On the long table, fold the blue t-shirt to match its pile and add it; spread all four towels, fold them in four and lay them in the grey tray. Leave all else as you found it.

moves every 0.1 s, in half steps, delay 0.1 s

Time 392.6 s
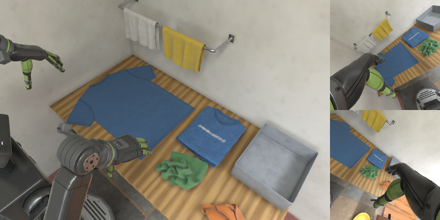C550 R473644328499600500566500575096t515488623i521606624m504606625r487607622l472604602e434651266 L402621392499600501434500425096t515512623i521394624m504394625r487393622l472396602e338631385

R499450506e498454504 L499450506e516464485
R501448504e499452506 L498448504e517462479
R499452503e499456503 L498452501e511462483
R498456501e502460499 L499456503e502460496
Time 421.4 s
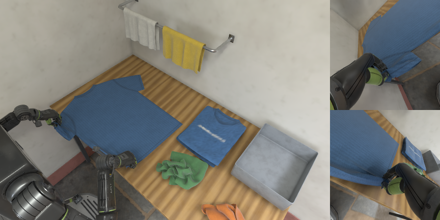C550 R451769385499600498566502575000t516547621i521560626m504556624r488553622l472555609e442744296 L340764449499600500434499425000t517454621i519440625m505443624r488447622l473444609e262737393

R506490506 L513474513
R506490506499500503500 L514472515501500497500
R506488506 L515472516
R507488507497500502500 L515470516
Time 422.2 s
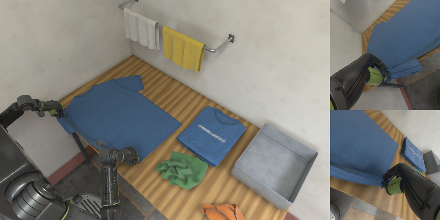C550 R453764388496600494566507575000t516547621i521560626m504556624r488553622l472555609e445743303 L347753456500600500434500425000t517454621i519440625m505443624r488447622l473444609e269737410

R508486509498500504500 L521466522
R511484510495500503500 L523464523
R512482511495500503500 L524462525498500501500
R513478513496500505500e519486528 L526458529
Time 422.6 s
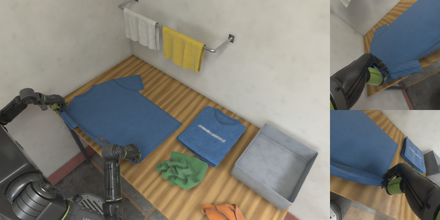C550 R456761390493599492566510574000t516547621i521560626m504556624r488553622l472555609e447742308 L351746461500600500434500425000t517454621i519440625m505443624r488447622l473444609e275735422

R513478513494500506500 L529456529497500502500
R514476515494500506500 L529454529
R514476515494500506500 L530452531498500501500
R516478513493500504500 L531454532498500501500
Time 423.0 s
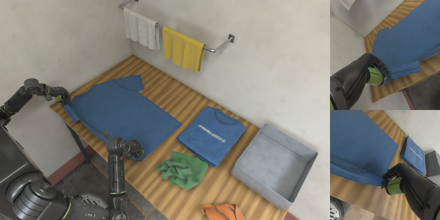C550 R459756394488598487565517574000t516547621i521560626m504556624r488553622l472555609e451739315 L359736469498600497434497425000t517454621i519440625m505443624r488447622l473444609e284730435

R516480513493500504500 L532460531499500503500
R513482513493500507500 L532466531498500504500e545472543
R512486511493500507500 L534474533e532466539
R512492511494500506500 L532484534498500501500e531474530
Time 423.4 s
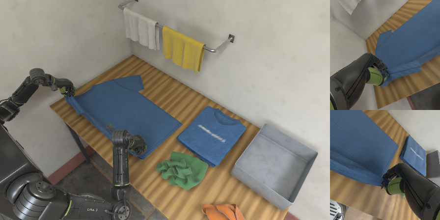C550 R462753397484597482565524572000t516547621i521560626m504556624r488553622l472555609e453736321 L366729477496600495434494425000t517454621i519440625m505443624r488447622l473444609e293724444

R509498511494498506500 L532496534498500501500
R511504510493498507500 L535508535497500502500
R513510508492500505500 L536518536497500502500
R511514510492500505500 L536528536497500502500
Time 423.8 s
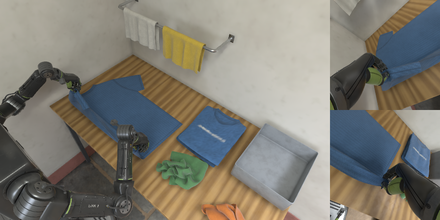C550 R464753399480595477563531572000t516547621i521560626m504556624r488553622l472555609e454734326 L372730484494600493434491425000t517454621i519440625m505443624r488447622l473444609e301722448

R508516509494500506500 L535532535
R507518507494500506500 L531534532498500501500
R508518505493500507500 L530534531498500501500
R504516502494500506500 L527534527498500501500
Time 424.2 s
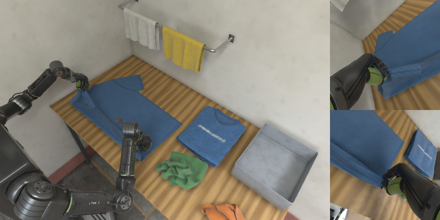C550 R466758401475592471561539569000t516547621i521560626m504556624r488553622l472555609e454733329 L380739492492599490434487426000t517454621i519440625m505443624r488447622l473444609e308723449

R503514501495500503500 L523532523499500503500
R502514499495500503500 L520532520499500503500
R502512499497500502500 L519530518498498501500
R500512500497500502500 L518530517498498501500
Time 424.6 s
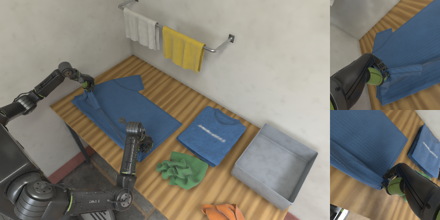C550 R466761402472591468560543568000t516547621i521560626m504556624r488553622l472555609e454733330 L384746497490599489435485426000t517454621i519440625m505443624r488447622l473444609e314723449

R500512500498500504500 L516530518498500501500
R502512499498500504500 L515530516
R501512497 L513528513499500503500
R499510498497500502500 L512528511
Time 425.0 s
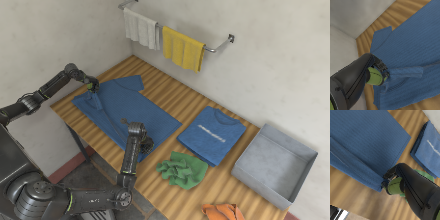C550 R467764402470589466559545567000t516547621i521560626m504556624r488553622l472555609e453733331 L388754502489598487435482426000t517454621i519440625m505443624r488447622l473444609e318724449

R499510498 L512528511
R499510498498500501500 L511528510500500500500
R501510497497500502500 L511528510498500501500
R501510497 L508526509
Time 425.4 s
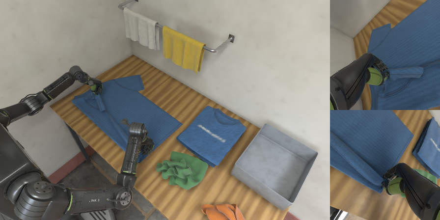C550 R467767402469588464558548566000t516547621i521560626m504556624r488553622l472555609e453733332 L391761504488598485435481426000t517454621i519440625m505443624r488447622l473444609e322724448

R500508500499500503500 L507526507
R499510498499500503500 L508526505498500501500
R499508498498500501500 L506524506
L505514504
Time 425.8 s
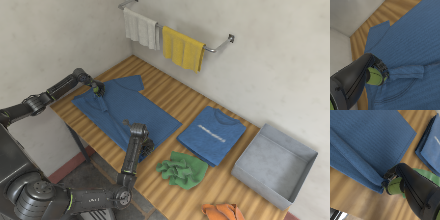C550 R466769402467587463557549565000t516547621i521560626m504556624r488553622l472555609e452733332 L392766506487598484435480426000t517454621i519440625m505443624r488447622l473444609e325724448

hold
hold
L498496497
R501498497
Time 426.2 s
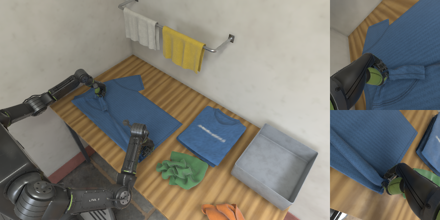C550 R466769402467587463557550565000t516547621i521560626m504556624r488553622l472555609e452733332 L393767506487598485435480426000t517454621i519440625m505443624r488447622l473444609e326724448

hold
R501498497 L498496497
R499496496
L498496497
hold
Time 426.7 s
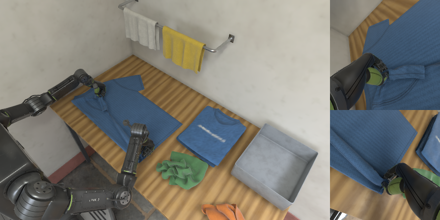C550 R467769402467587463557550565000t516547621i521560626m504556624r488553622l472555609e452733332 L393767506487598485435480426000t517454621i519440625m505443624r488447622l473444609e325724448

hold
hold
R498500497 L497500495
R497500495 L496502493
R497500495 L495504492499500503500
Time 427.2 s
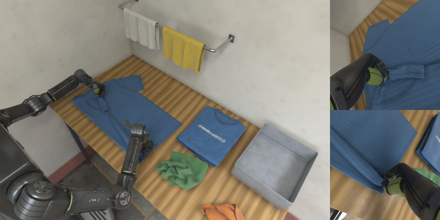C550 R466769401467587463557550565000t516547621i521560626m504556624r488553622l472555609e452734332 L392768506487598484435480426000t517454621i519440625m505443624r488447622l473444609e325725447

R495498496498500501500 L493502490
R495498496 L496502491
R497498495501500502500t504527485 L496502493t503477488i501520492m500507497
Rt502519491i499482494m500494498r500501500l500501500 Lt501484492i501516494m500505498
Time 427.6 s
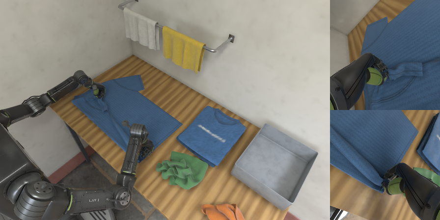C550 R465769401467586462557550565000t516547621i521560626m504556624r488553622l472555609e452734331 L391769504486598484436479427000t517454621i520440625m505444624r488447622l473444609e324726447

Rt500500499i500493497m500501500r500505500l500506500 Lt500488495i500513496m500504499
R499498498t499487502i500500499m500504501r500508500l500507500 Lt498494498i498510497m500501500r500498500l500498500
Rt499485503i500501499m500505501l500507500 Lt498505501i499504498m500498500r500494500l500495500
Rt499486503m500505501 Lt497512503i500499500m500495501r500492500l500493500
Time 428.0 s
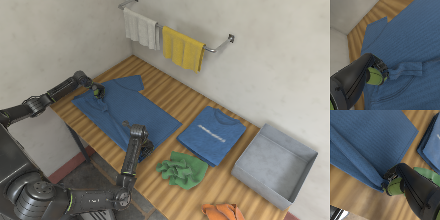C550 R465770401466586462557550565007t515537623i521559625m504560625r488560622l472561609e452734331 L391769504486598484436479427000t517456622i521440626m504443625r488445622l473443609e323726447

Rt500494501m500502500 Lt497513503l500494500
Rt500499500 Lt498511502
Rt500498500i500504500m500503500r500504500l500505500 Lt500508500i500495500m500495500r500495500l500494500
hold
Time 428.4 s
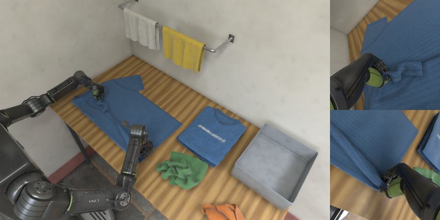C550 R465770401466586462557550565016t515531624i521562625m504562625r487562622l472564609e452734331 L391769504486598484436479427016t515469624i521439626m504438625r488438622l473436609e324726447

Lt500502500r500496500
Ll500499500
Rt500495500i500504500m500504500r500504500l500504500 Lt500504500i500496500m500496500r500496500l500496500
Rr500504500 Lr500496500
Lt500503500
